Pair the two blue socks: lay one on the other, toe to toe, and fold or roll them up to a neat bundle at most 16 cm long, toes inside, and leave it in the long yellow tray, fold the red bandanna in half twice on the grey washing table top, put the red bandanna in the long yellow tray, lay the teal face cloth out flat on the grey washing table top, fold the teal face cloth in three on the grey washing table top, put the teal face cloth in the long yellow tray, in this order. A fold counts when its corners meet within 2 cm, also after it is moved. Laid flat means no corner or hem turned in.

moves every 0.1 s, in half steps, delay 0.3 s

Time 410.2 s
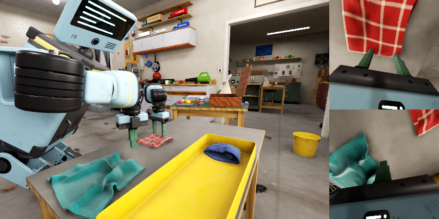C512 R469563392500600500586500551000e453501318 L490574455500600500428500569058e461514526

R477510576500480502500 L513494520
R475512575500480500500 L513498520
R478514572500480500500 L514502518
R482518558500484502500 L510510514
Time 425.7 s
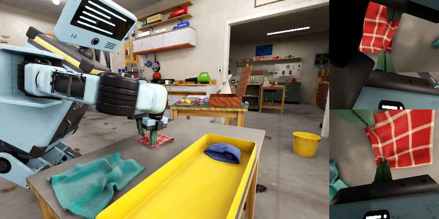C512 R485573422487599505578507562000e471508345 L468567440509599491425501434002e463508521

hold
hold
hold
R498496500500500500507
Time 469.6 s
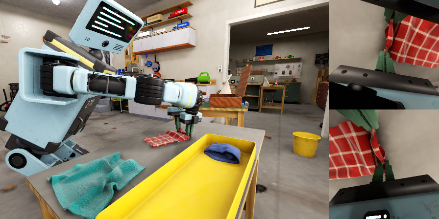C512 R530574447491599508586504551008e486508382 L517571467503599488414496449002e468511533

R490500488 L488500488
R493502493 L493500493
R497500495 L496500497
hold
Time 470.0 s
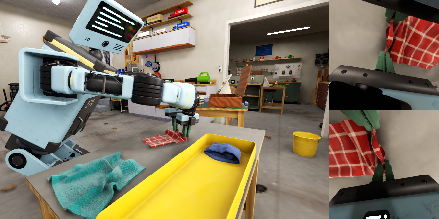C512 R525574442491599509586504551008e486508376 L513571463503599488414496449002e468512532

hold
hold
R502494502 L500496502
R502484502 L502490502500500498500
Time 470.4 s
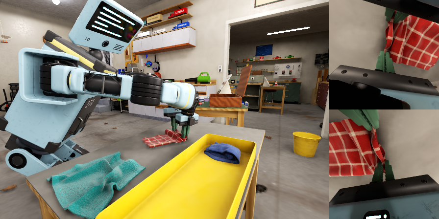C512 R524574441491599509586504551008e485508374 L512571462503599488414496449002e468512532

R504470503502500498500 L503480505
R505460505503500496500 L505474505503500496500
R505452505503500494500 L505468505505500495500
R503448505503500494500 L501460504505500495500
R498446502505500493500e497470479 L496454501505500493500
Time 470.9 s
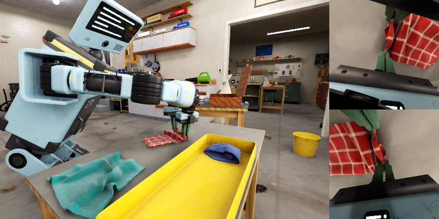C512 R525571442491599509586503551008e486506374 L512569462504599488414497449002e468511533

R488448498508500489500e496470471 L488452496506500489500
R477452489508502487500 L477456491506498487500
R466462483508502489500 L466464483508498489500
R455474478508500489500 L455474478508500489500
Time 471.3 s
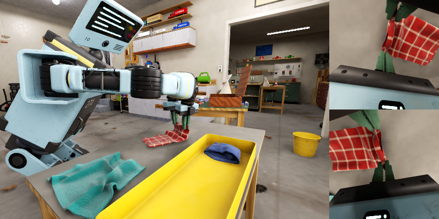C512 R525560443496599512586498551008e486501372 L513561463508599492414503449002e468506533

R449484473508500489500 L449482473508500487500e504478486
R446492470508502489500 L446494470508500487500e505482480
R448500470508502489500 L448502470508500489500
R451512473506500489500 L451512473507498491500
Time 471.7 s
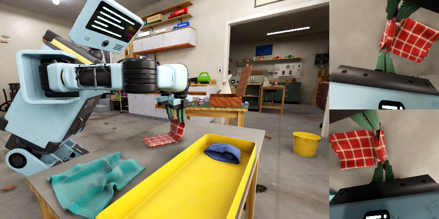C512 R518551439505598517586486550008e482497360 L506552460518598497415514449002e469500533

R455518476505500491500 L455516478507498491500
R460520480505500491500 L460520480505500491500
R466520483505500493500 L466520483505500491500
R475516488505500495500e483504477 L476518486
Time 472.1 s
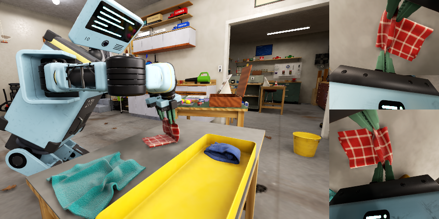C512 R507551433515596523585476548008e476498347 L495552453526596502417524449002e470498528

R485512492 L487510492503500496500
R495504495500500498500 L494506497
hold
R500502500 L498500500
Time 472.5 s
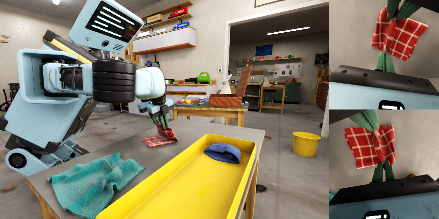C512 R499555429520594527583469546008e471500340 L487556449532594506419531450002e470500523

hold
R500500500 L500500500
hold
hold
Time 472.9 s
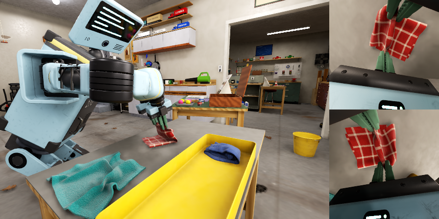C512 R499556429521594527583468546008e471500339 L486557449533594507419532450002e471500522

R494504499500502498500 L496504499500500498500
R486510496 L488510498500502498500
R477518495502504498500 L478518495500504498500
R471522492502506498500 L475524494500504498500
R467528491500506500500 L473530494502506498500e500512488
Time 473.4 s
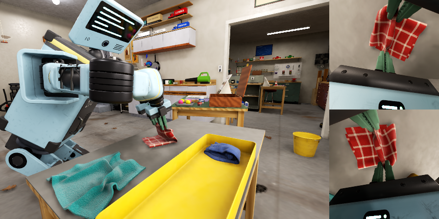C512 R498557428522594527583468546008e470500339 L486558449534594507420533450002e471500522

R469530492500506500500 L473534492502506500500e500512488
R471530490 L477534493500506500500e499516490
R475530490500504500500 L479536493e499520492
R481526493 L483532494500504500500
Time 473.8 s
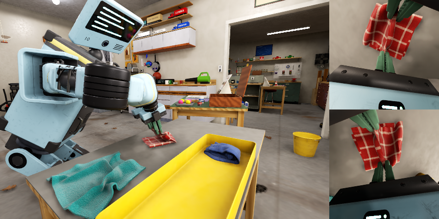C512 R492562427524593526584467542008e468503336 L480563448535593506418534454002e471503520

R487520494500502500500 L489526494
R491514495500502500500 L492520497
R494510497 L496514497
L498506500
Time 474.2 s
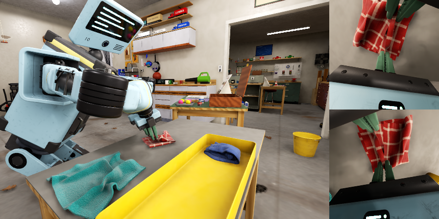C512 R487568425525593526585467540008e466507335 L476571446535593505417534456002e470507518

R500502500
R500500500
L500500500
hold
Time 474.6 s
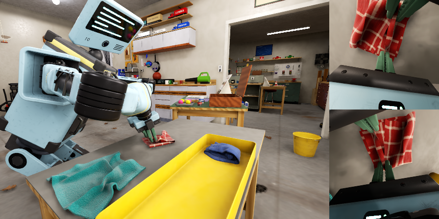C512 R486569424525593526586467539008e466508334 L475573446535593505417534457002e470509517

hold
R500500500 L500500500498500500500
R500502500 L500502500496502497500
R500504502 L498504502492502497500
R499504504 L497504504491502495500
R497506504 L499504504491502495500
R498506502 L500506502491502495500
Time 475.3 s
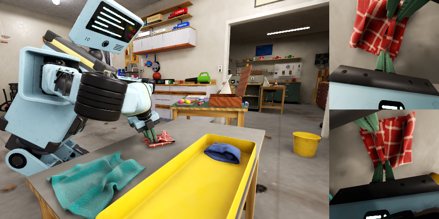C512 R486570424525593526586467539008e466508334 L475573446536593503417534457002e470509518

R498508500 L498508502492502497500
R500508500 L500508502494500497500
R500506500 L500506500
R500504500 L500508502
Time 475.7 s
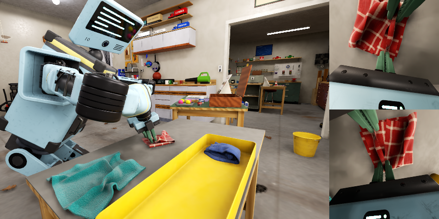C512 R485571425525593526586466539008e466509335 L475574446539592496417534455002e469510522

hold
hold
hold
hold
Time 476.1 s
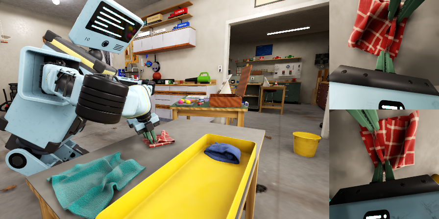C512 R485572425525593526586467539008e466510335 L475575446541591494418534454002e469511524

R502502500
R500502498 L500506500
R501504496 L498506498
R499502494 L499504496
R499502492 L497504494
R497502490 L497504492
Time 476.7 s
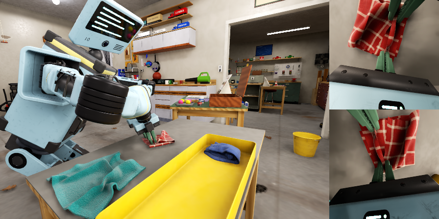C512 R485573425525593526586466539008e466510335 L475575446541591494418534454002e469511524

R497502490 L495504491
R499500492 L497504494
hold
R500500498
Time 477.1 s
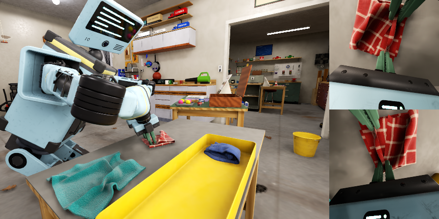C512 R485573423525593526586466539008e465510333 L474575445541591494418534454002e469512522

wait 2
R502498498 L500500498504500503500
R504494501 L502496498506500503500
R504488499 L506490497508498503500
R506486497 L507482495507498505500
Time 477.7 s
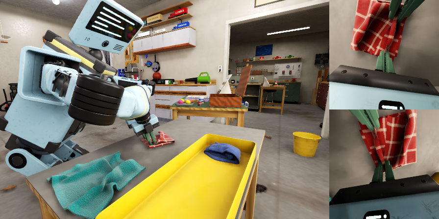C512 R485573422525593526586466539008e464510332 L474575444541591494418534455002e469512521

R507488493 L507480491506500503500
R507492491 L508484489504500501500
R507498491e495490493 L508492489
R506506489 L508498489
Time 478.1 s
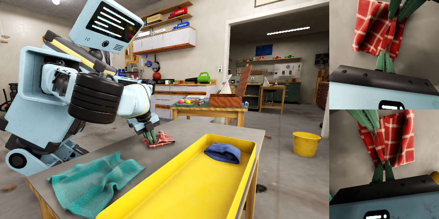C512 R486571422525593526586467539008e464509332 L475573443538592498417533455002e470510519

R506510489 L506502489
R503512490 L504504488
R503512490 L503506490
R503510490 L503506492
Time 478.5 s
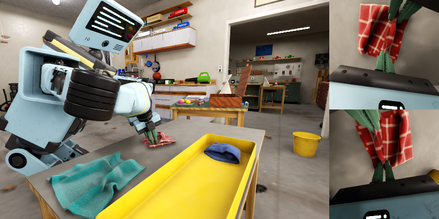C512 R487570420525593526586466539008e462507330 L477570441538593500417534456002e470509516

R503508492 L503504492
R503504494 L503502494e501494494
R502502498
hold
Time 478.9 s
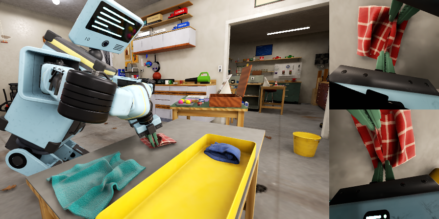C512 R488573418525593526586467539008e461508329 L477571439538593500417534456002e470509514

hold
hold
R500496500 L500498500
R502492500 L502494500502500500500
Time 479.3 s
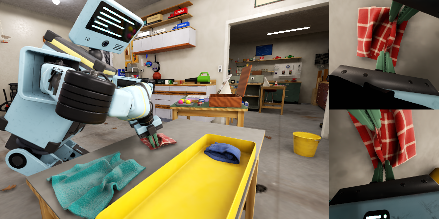C512 R488573417525593526586467539008e460508329 L478572438538593500417534456002e470509513

R502486500502500502500 L502490502504498501500
R502482502 L500488502506498503500
R499480504502496502500 L498488502506496503500
R497480506502494500500 L495490503504496501500
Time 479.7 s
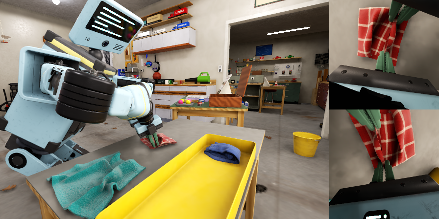C512 R489572417525593526586467539008e460508329 L478571438538593501417534456002e470508513

R497484508500494498500 L493496505502494500500
R495492509498494498500 L491504507502492502500
R495500509498494500500 L489512507500492502500
R495508507498494500500 L491516505500494500500
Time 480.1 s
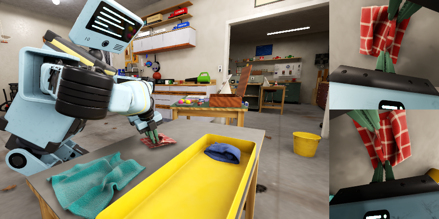C512 R488568418523593528585467541008e460506328 L477569439536593505418535455002e470507511

R495512503 L494518501500496500500
R496514499500498498500 L496518499
R498510500 L498514500
R500506500 L498508500
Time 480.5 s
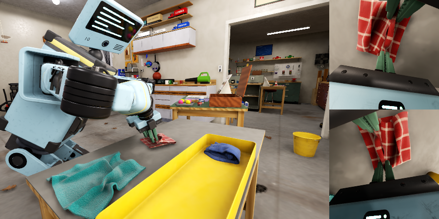C512 R487568420522594527583467545008e462506330 L475571440535593507420534451002e470509511

R500504500 L498504500
hold
hold
hold
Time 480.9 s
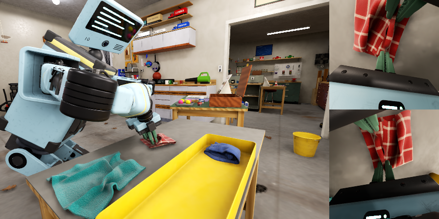C512 R487570420523593528582466546008e461507330 L475574440535593507420534450002e470510511

hold
R500500502500500500504 L500500502500500500510
R498502502500500502500 L497500504500500502504
R498504502497500504510 L497500504497500504504
R496502499495498505500 L496500499495500507500
R494500497495498507500 L494500497494500511513
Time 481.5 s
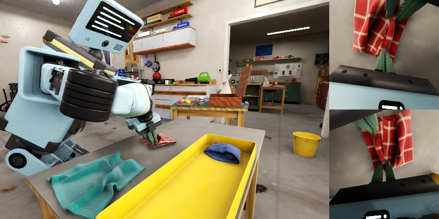C512 R487571420523593528582466545009e462507330 L475574440535593507420534450005e470511511

R494500497497500510500 L494500497494500511500
R496500497497500508503 L494502497494500511500
R496500497495500505500 L496502497495500509500
R498500500497500504500
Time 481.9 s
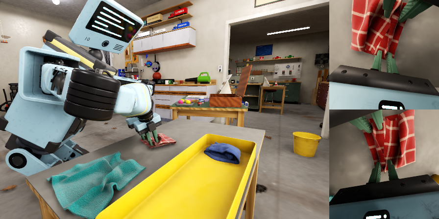C512 R486571420519595525583471547019e463507331 L474574440530595504418528450016e470511513

L498500500498500502500
R500500500500500502500 L498500500500502502503
hold
L500500498500500500500
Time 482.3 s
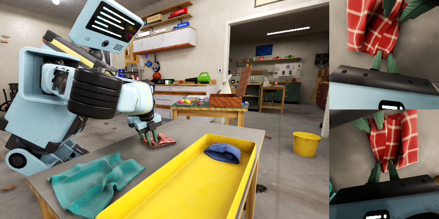C512 R485571419515596523584476548022e464507332 L473574440524597501417521449016e469513515

hold
L500500500
hold
hold
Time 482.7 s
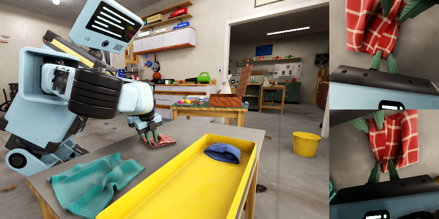C512 R485571419514596523585477548022e464507332 L473574440523597501416520449019e469513515

R498500498500500502500 L500500500500500502500
R496502497497498506500 L498500498497500506500
R494502497496498514500e509490507 L495502495496500514500
R491500495496498518500 L491504495496500518500
R489500492494500517500 L487504494494500517500e499504508
R485502492494500515500 L485504492494500515500e497506504
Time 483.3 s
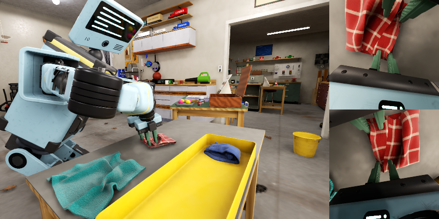C512 R485571419512597522585479548022e464506332 L473574439521598500416518449019e469513516

R483502492496498514500 L483502490496502514500
R481502489496498512500 L479502489496502512500
R484500488497500510500 L479500489497500510500
R484496488497500508500 L479498489497500508503
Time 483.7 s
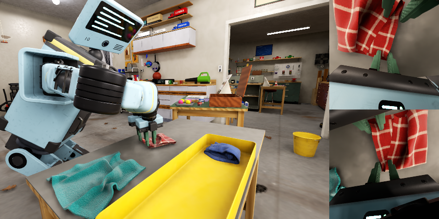C512 R482571418500598518587491549022e466505334 L470575438509599496415506448019e469515517

R486488486497498506500 L481492489497500506500
R492480483 L483486492
R503470480498500500500 L488478496500500500500
R514462476498500500497 L496472499502500498507
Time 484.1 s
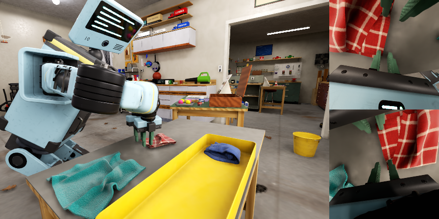C512 R478571415492598516587499550022e465505333 L466575436502600493414498449022e468517516

R520458474496500499500 L503466505503500496500
R523458477 L505466507503500496500
R521468483498500498500 L505474507
R514480488498500498500 L503484505
